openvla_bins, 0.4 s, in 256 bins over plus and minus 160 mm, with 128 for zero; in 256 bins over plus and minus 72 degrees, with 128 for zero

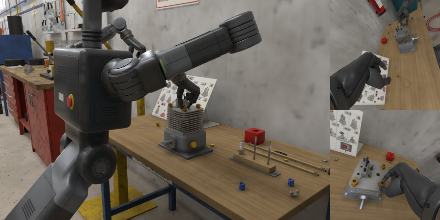R 85 -18 1138, -9 88 46, 92 -10 38, 7, tips 14 30 125, 17 60 126, 7 45 63, -10 43 56, -22 42 51. L -144 -239 1447, 1 97 24, -92 -9 38, 14, tips 16 -27 124, 15 -68 125, 6 -44 74, -10 -41 66, -22 -39 60. Base. Camera 1233, -1 -97 -24

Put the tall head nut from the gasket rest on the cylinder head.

126 128 128 129 206 147 0 129 130 128 128 128 128 128 128 128 128 128 128 128 128 128 128 128 129 128 128 128 36 128 128 128 128 128 128 128 128 128 128 128 128 128 128 128 128 128 128
